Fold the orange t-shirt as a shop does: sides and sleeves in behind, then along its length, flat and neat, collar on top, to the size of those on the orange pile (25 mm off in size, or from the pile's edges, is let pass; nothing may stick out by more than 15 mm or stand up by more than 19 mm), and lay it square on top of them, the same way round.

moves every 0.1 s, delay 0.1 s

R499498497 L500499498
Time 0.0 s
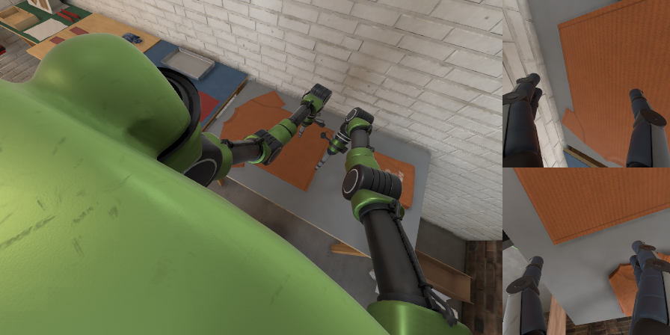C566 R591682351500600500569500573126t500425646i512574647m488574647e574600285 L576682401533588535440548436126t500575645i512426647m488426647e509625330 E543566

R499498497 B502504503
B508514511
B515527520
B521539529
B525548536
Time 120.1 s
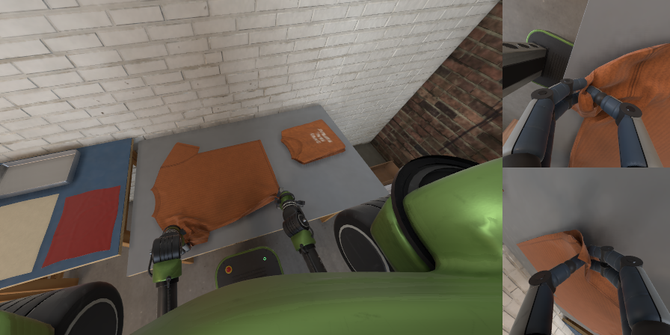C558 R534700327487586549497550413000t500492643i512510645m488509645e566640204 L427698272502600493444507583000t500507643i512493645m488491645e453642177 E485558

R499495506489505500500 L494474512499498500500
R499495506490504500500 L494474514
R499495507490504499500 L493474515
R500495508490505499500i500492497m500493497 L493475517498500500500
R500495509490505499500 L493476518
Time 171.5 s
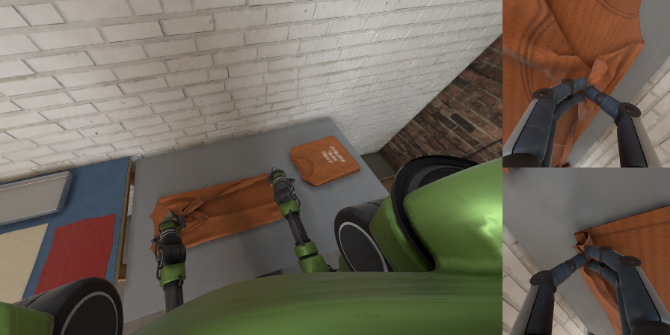C558 R528703363485584552495552415000t500492643i512508645m488507645e557653236 L415698303485583554446448566000t500506643i512493645m488493645e462641183 E485558

R500502499 L502505493
R500502499 L502506492498500500500
R500503499 L502507492
R500503499 L502506493
L502506494499500499500
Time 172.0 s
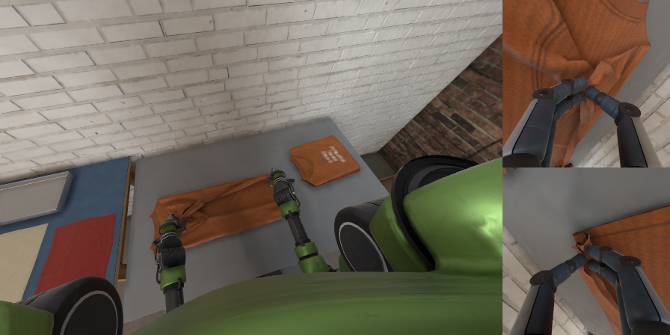C558 R528704363485584552495552415000t500492643i512508645m488507645e557653236 L415700301486584552446449567000t500506643i512493645m488493645e463640182 E485558

R501502499 L501504495
L501503496
L501502498499500500500
hold
hold
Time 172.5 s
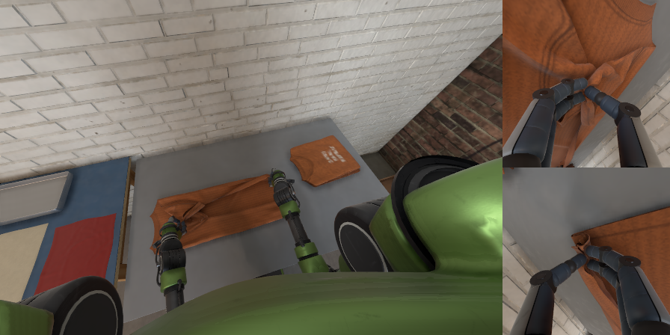C558 R528705363485584552495552415000t500492643i512507645m488507645e557653236 L416702299486585551446450568000t500506643i512493645m488493645e464639182 E485558

hold
hold
hold
hold
hold
L500500500
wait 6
L501500499
L502500498
L503500497499500500500
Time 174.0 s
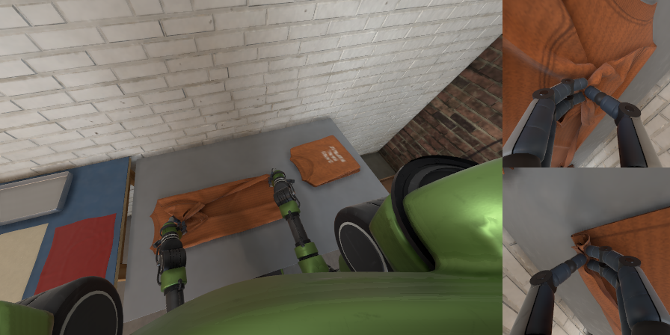C558 R528705363485584552495552415000t500492643i512507645m488507645e557653236 L416702299486585551446450568000t500506643i512493645m488493645e464639182 E485558

L504500496498500500500
L504500496
L504500496498500500500
L504500496
hold
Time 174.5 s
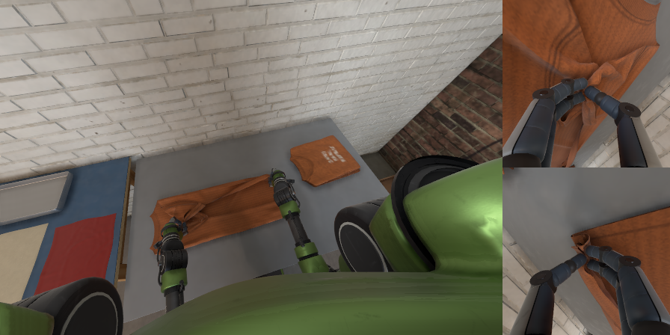C558 R528705363485584552495552415000t500492643i512507645m488507645e557653236 L417702298486586550446452569000t500506643i512493645m488493645e462639180 E485558

L503500497499500500500
hold
hold
hold
hold
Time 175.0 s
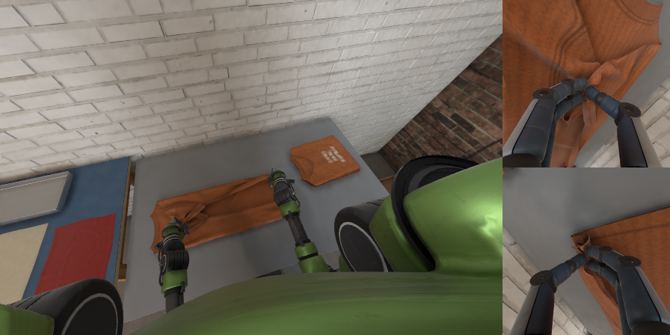C558 R528705363485584552495552415000t500492643i512507645m488507645e557653236 L418702297486586548446453569000t500506643i512493645m488493645e461638179 E485558

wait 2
R499500499499500500500t500508497i500494498 L500499500499499499500t500493497i500506498m500506498
R499500499498500500500t500502499i500499499m500499499 L500499500498499499500t500498499i500502499m500502499
R499499499t500494501i500506501m500506501 L501499500497499498500t500507501i500494501m500494501
R500498499497500500500t500492502i500507501m500508501 L501499500497498498500t500508502i500493501m500493501
R501497499496501499500t500486502i500513501m500513501 L501498499496498497500t500515502i500487501m500487501
R501496498495501499500t500493502i500506501m500506501 L500498499495497497500t500507501i500494501m500494501
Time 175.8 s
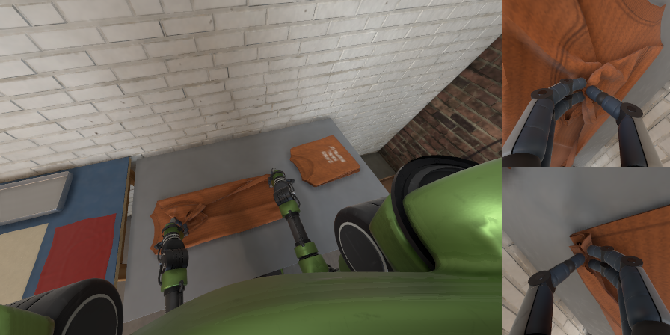C558 R528705362485585551495550414006t500488644i512511646m488511646e557653237 L418702297487588546444455570004t500511644i512490646m488490646e460639179 E485558

R501496497493501498500t500491500i500509500m500509500 L500497497495497497500t500509501i500491501m500491501
R501495496492501498500t500497500i500504500m500504500 L501497496494497497500t500504500i500496500m500496500
R502494496490501498500t500493500i500508500m500508500 L502496494493497497500t500507500i500492500m500492500
R502492495489500497500t500497500i500504500m500504500 L502495493492497497500t500503500i500497500m500497500
R503491496487500497500t500493500i500507500m500507500 L502493493491497496500t500507500i500493500m500493500
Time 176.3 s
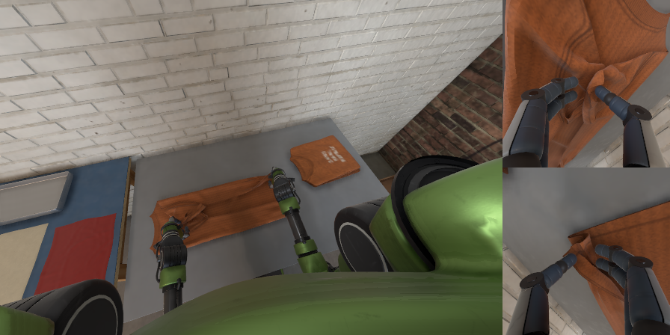C558 R529703361488590543495543410028t500477646i512522646m488522646e556653238 L419701296489591539439463570026t500522646i512479647m488479646e459639180 E485558

R503488496485500496500t500496500i500504500m500503500 L502491493489497496500t500504500i500496500m500496500
R503486499484500496500t500493500i500507500m500507500 L502488495487497495500t500507500i500492500m500493500
R504485500483500496500t500497500i500504500m500504500 L502486498486497495500t500503500i500496500m500496500
R504484503483500496500t500493500i500507500m500507500 L502483503485497495500t500507500i500493500m500493500
R503484505483501495500t500496500i500503500m500504500 L502481508485497495500t500503500i500497500m500496500
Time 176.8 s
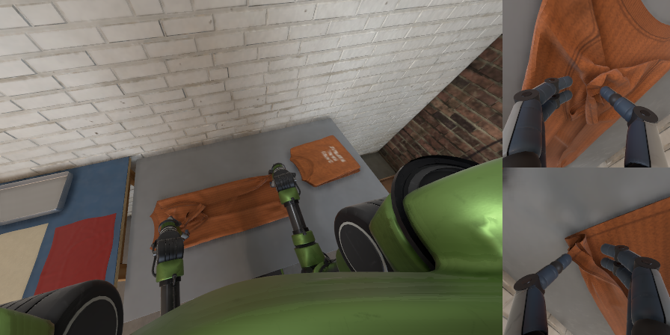C558 R530699360493597525496525403044t500469646i512530646m488530647e554655245 L419698293493597525435477572042t500530646i512471647m488471647e457642183 E485558

R503485507484501496500t500493500i500507500m500507500 L503480514485497496500t500507500i500493500m500493500
R502487509486501496500t500497500i500504500m500504500 L503481520486497496500t500503500i500496500m500496500
R502489510487500497500t500494500i500506500m500506500 L504484526488497496500t500506500i500494500m500494500
R501491510489500497500t500496500 L505488530489497496500m500497500
R501493509491500497500t500496500i500504500m500504500 L506491532490497497500t500506500i500495500m500495500
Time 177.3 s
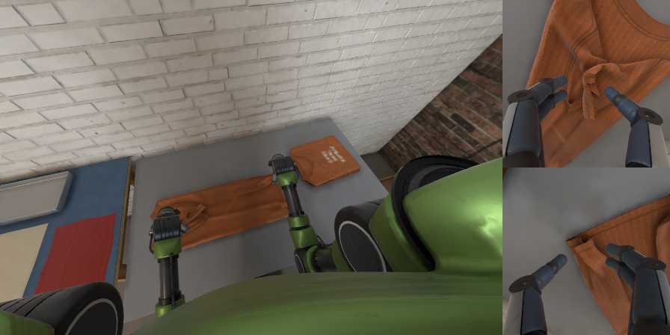C558 R531694362498600505496505400058t500462646i512537646m488537647e551656259 L421691298498600506431494572055t500537646i512464647m488464647e451650198 E485558

R500495507493501498500 L505494530491497498500t500504500i500496500
R500497504495501499500 L503496522493498498500
Rt500499500
L501499504
L501499500500500500500
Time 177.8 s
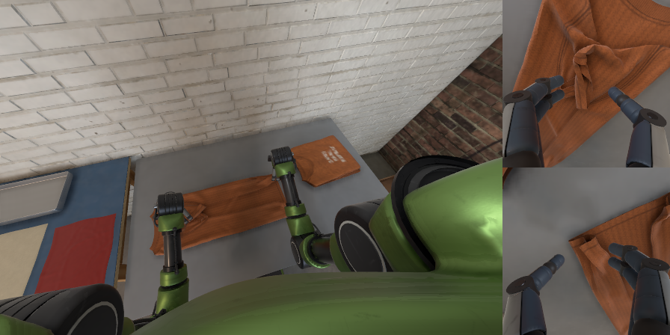C558 R531692364501600495495495400065t500458646i512540646m488540647e549656267 L422689308502600495428505570065t500542646i512459647m488460647e446655216 E485558

hold
R500499500
Lt500497500i500503500m500502500
L499500498499501500500t500496500m500503500
L497501496498503499500t500497500m500502500
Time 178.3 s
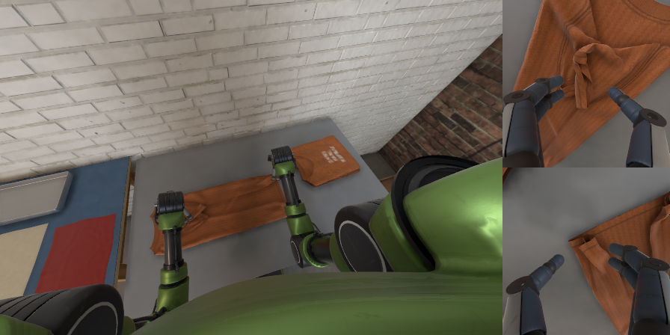C558 R531692365501600495495495400065t500458646i512540646m488540647e549656268 L422689308502600495428505570065t500542646i512459647m488460647e446655217 E485558

L496502493497505498500t500496500i500504500m500504500
L494503491496508498500t500500499i500501500m500501500
L493505488494510497500t500501500
L491505487493511497500t500501500i500499500m500499500
L491505486493511497500
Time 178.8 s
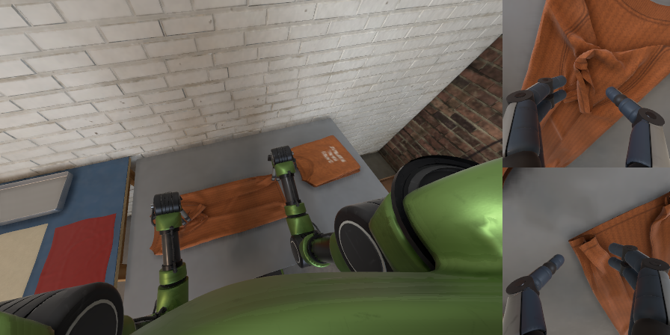C558 R531692365501600495495495400065t500458646i512540646m488540647e549656268 L421690306503599490434510574058t500538645i512463647m488463647e447655216 E485558

L492505488494511497500
L493504489495509497500
L495503492496507498500
hold
hold
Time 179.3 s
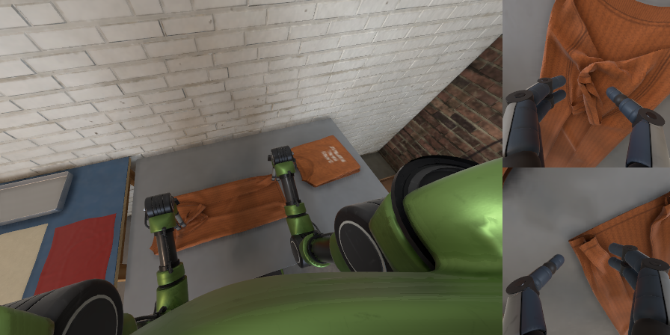C558 R531692365501600495495495400065t500458646i512540646m488540647e549656268 L418692301506598481445519581059t500539645i512462647m488462647e448655217 E485558

L500500498
hold
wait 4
L500499498
hold
hold
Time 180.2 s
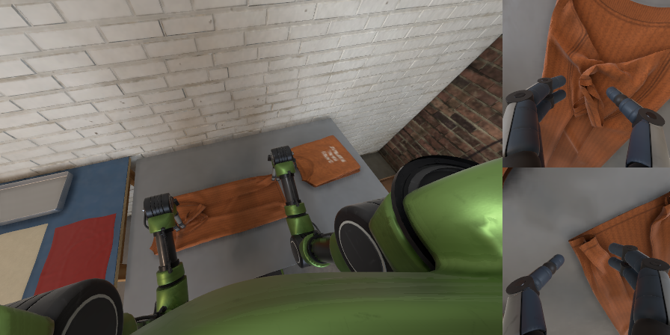C558 R531692365501600495495495400065t500458646i512540646m488540647e549656268 L417692301505598480446520582059t500539645i512462647m488462647e448655217 E485558

L500500499
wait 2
L500501499
L501502499501500500500
L501505498502500501500
L502507498503500501500
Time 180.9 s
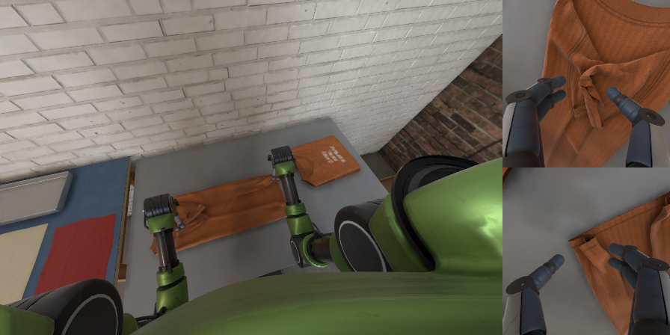C558 R531692365501600495495495400065t500458646i512540646m488540647e549656268 L417693300505598481446519582059t500539645i512462647m488462647e449655217 E485558

L502510497504500501500
L502512497505500501500
L502513497505500501500
L502513497505500501500
L502512497505500501500
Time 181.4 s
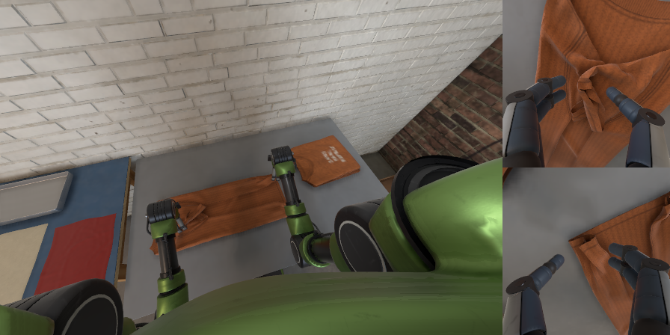C558 R531692365501600495495495400065t500458646i512540646m488540647e549656268 L418697300504599486446514583059t500539645i512462647m488462647e450654212 E485558

L502511497504500501500
L501509498504500501500
L501507498
L501504498502500501500
hold
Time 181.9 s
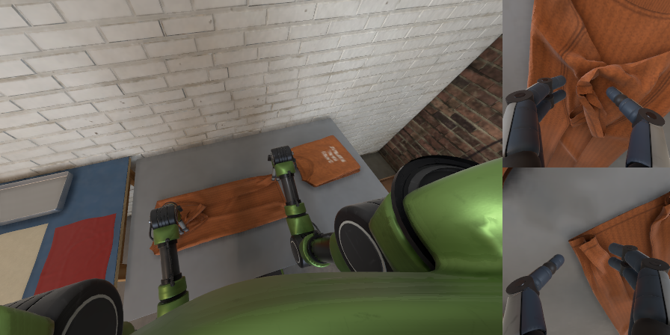C558 R531692365501600495495495400065t500458646i512540646m488540647e549656268 L418701300503600491446509584059t500539645i512462647m488462647e451653208 E485558

L500500499
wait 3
L501500498t500497500i500503500m500503500
hold
L502500497t500497500i500503500m500503500
L502500496t500498500
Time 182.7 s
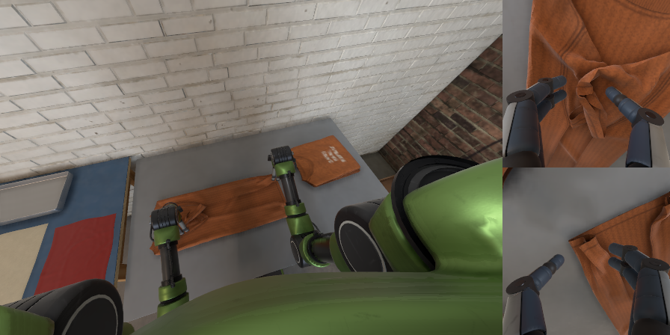C558 R531692365501600495495495400065t500458646i512540646m488540647e549656268 L419701299502600491446508584056t500537645i512464647m488464647e451652207 E485558

Lt500494499i500504499m500504499
L501501496t500495500i500505500m500505500
L501501496t500495500i500505500m500505500
L502501496t500496500i500504500m500504500
L502500496t500495500i500505500m500504500
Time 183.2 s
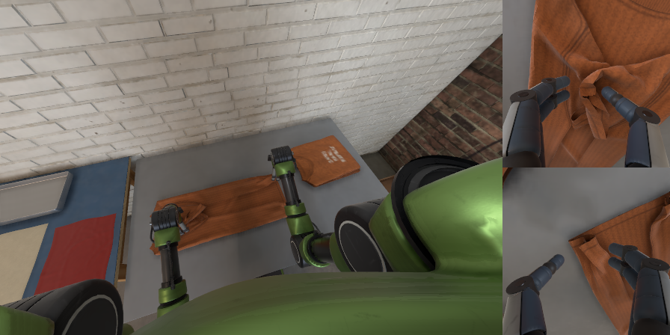C558 R531692365501600495495495400065t500458646i512540646m488540647e549656268 L419702298502600491446508584045t500531645i512469646m488469646e451652206 E485558

L502500496i500505500m500505500
L502500496t500496500i500505500
Lt500496500i500505500m500504500
L502500496t500496500i500505500m500504500
L501501496t500496500i500505500m500508500
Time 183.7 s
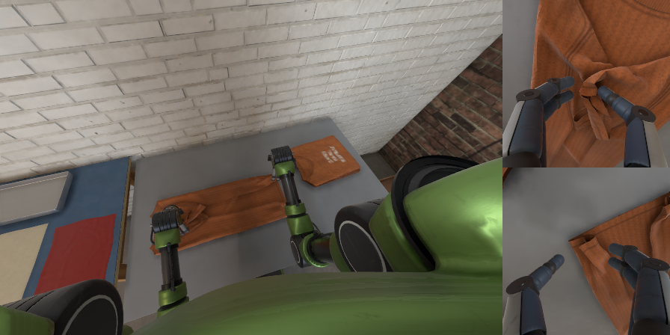C558 R531692365501600495495495400065t500458646i512540646m488540647e549656268 L420702297502600491446508584033t500525645i512475646m488474646e452652204 E485558

L502501496t500496500i500505500m500504500
L502501496t500496500i500505500m500507500
L502500496t500496500i500505500
Lt500496500i500505500
L501500497t500496500i500504500m500504500
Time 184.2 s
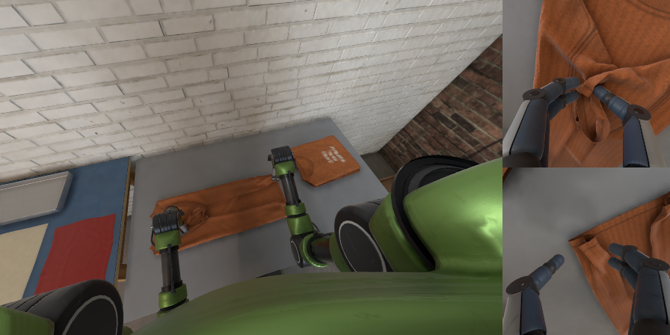C558 R531692365501600495495495400065t500458646i512540646m488540647e549656268 L420702296502600491446508584020t500520645i512482646m488482646e452651203 E485558

Lt500501500i500501500m500500501
Lt500497499i500502499m500503499
Lt500497500i500503500m500503500
Li500504500m500505500
Lt500497501
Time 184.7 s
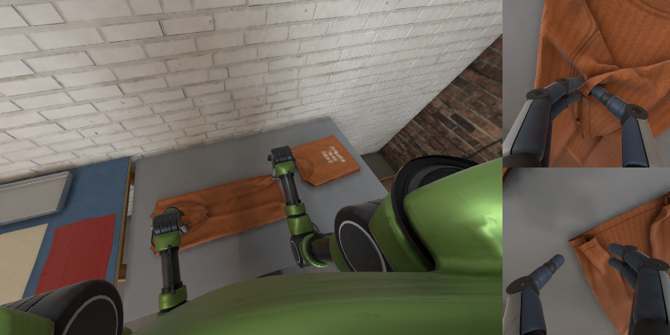C558 R531692365501600495495495400065t500458646i512540646m488540647e549656268 L421703295502600491446508584012t500516645i512486646m488486646e452651202 E485558

Lt500499500i500501500m500501500
Lt500496499i500503499m500503499
Lt500492497i500506498m500506498
Lt500492497m500506498
Li500505498m500505498
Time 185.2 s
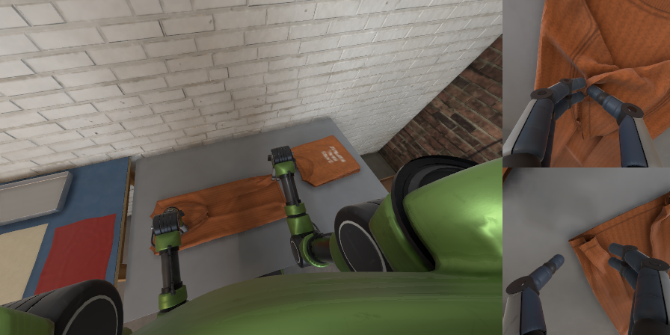C558 R531692365501600495495495400065t500458646i512540646m488540647e549656268 L421703295502600491446508584000t500509644i512492645m488492646e452651202 E485558

Lt500496499i500504499m500504499
hold
hold
Li500504499
Lm500504499
Lt500496499
hold
Lt500495498i500504498
Li500505498m500504498
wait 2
L501499498502501500500i500504499m500503499
L501499497t500501500i500499500m500499500
L502498495503500500500t500507501i500493501m500492501
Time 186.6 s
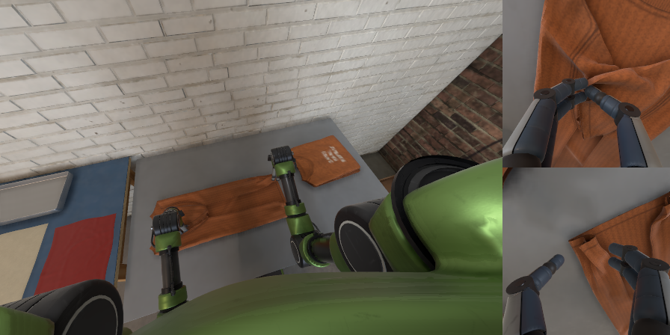C558 R531692365501600495495495400065t500458646i512540646m488540647e549656268 L421702295502600492446508584000t500507644i512494646m488495646e452651202 E485558

L502497494503500501500t500507502m500493501
L502495494503500501500t500512502i500489501m500488501
L502493495504500501500t500505501i500495501m500495501
L502490496t500508500i500492500m500491500
L503487498503499501500t500503500i500497500m500497500
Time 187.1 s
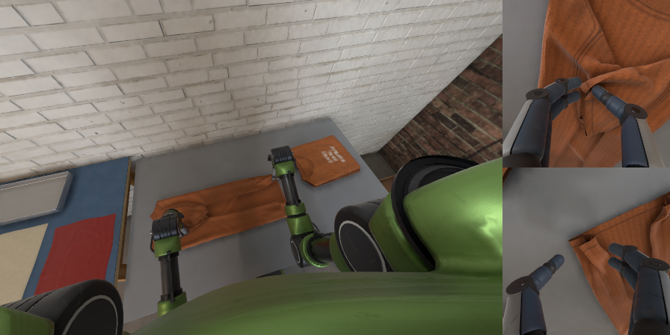C558 R531692365501600495495495400065t500458646i512540646m488540647e549656268 L421701294501600496446504584016t500517646i512484647m488484647e453650198 E485558

L503483501503494501500t500508500i500492500m500492500
L505480505503488501500t500503500i500496500m500497500
L508478511502483500500t500507500i500492500m500492500
L512477518502480500500t500503500i500497500m500497500
L518478527501479500500t500507500i500493500m500493500
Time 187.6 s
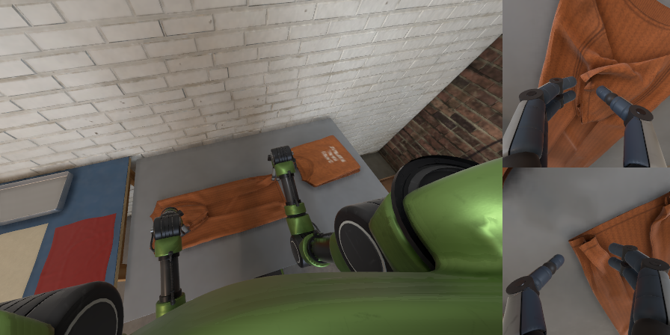C558 R531692365501600495495495400065t500458646i512540646m488540647e549656268 L423694296501600500436500577031t500525646i512476647m488476647e451649198 E485558

L525481534500479500500t500503500i500497500m500497500
L531484540500479500500t500507500i500492500m500492500
L536487543500479500500t500503500i500497500m500497500
L539490544500479500500t500508500i500492500m500492500
L539492543500479500500t500503500i500497500m500497500
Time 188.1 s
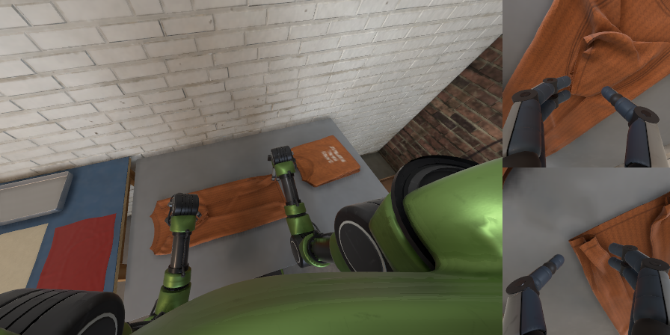C558 R531692365501600495495495400065t500458646i512540646m488540647e549656268 L433688310500600501417500556045t500532646i512469647m488469647e444654214 E485558

L536495538500479500500t500508500i500492500m500492500
L531497532500479500500t500503500i500497500m500497500
L523498524500479500500t500507500i500493500m500493500
L516498517500480499500
L510499510500486499500
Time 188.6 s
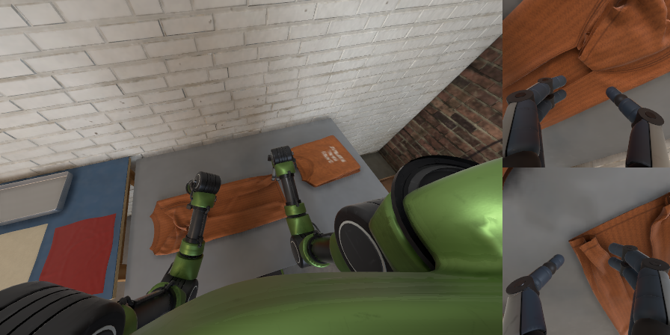C558 R531692364501600495495495400065t500458646i512540646m488540647e549656268 L445686323500600501405499531061t500540646i512462647m488462647e445656235 E485558

hold
L502499501500497500500
hold
hold
hold
R499500499499500499500
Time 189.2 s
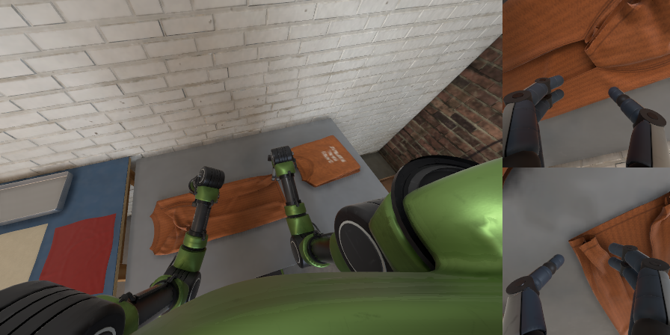C558 R531692364501600495495495400065t500458646i512540646m488540647e549656268 L447686325500600500402500521066t500542646i512459647m488459647e446655241 E485558

R497500499497500499500
R495501499494499498500
R493501499491499497500
R491502499489499497500
R490503500487499496500
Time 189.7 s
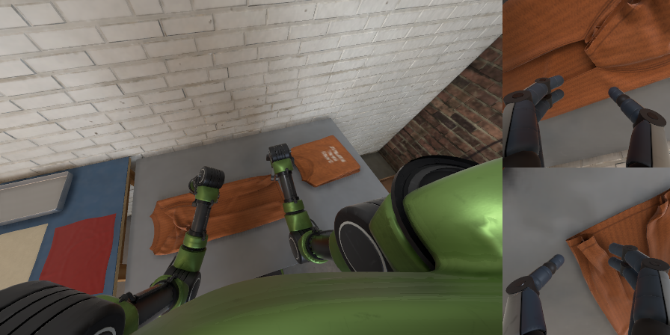C558 R530693364503599488496488401065t500458646i512540646m488540647e548655271 L447686325500600500402500521066t500542646i512459647m488459647e446655241 E485558

R491505499486499496500
R492505499486499496500
R494506499486499496500
R496507500487499496500
R498510499
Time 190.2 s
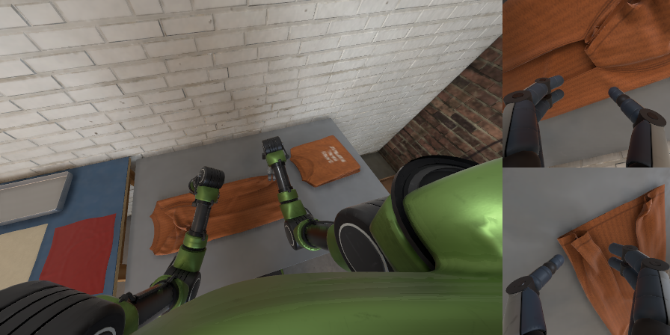C558 R527695364509595470496471405066t500458646i512541646m488540647e545653281 L447686325500600500402500521066t500542646i512459647m488459647e446655240 E485558

R499512499495500499500
R500514498
R501514497499500500500
R501512495
R502508494
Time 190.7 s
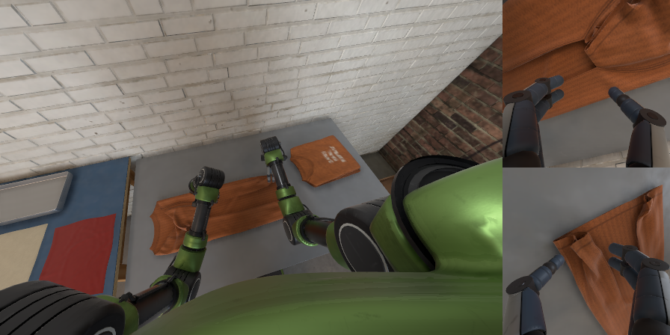C558 R527700363511593464496464407066t500458646i512541646m488540647e544652284 L447686325500600500402500521066t500542646i512459647m488459647e446655240 E485558

R502504491
R503502487
R504501484
R504500482
R505500483
